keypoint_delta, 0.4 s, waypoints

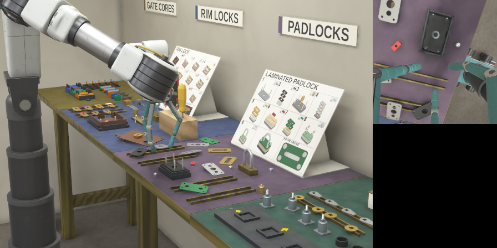R -94 555 1778, 1 100 -1, -98 0 -19, 61, tips 0 -37 200, 31 18 199, -32 19 199. Base. Camera 628, 0 26 96, 100 1 0

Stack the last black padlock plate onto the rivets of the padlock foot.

R418514626500500458498499548t500500500i500500500m501500500 B500500500
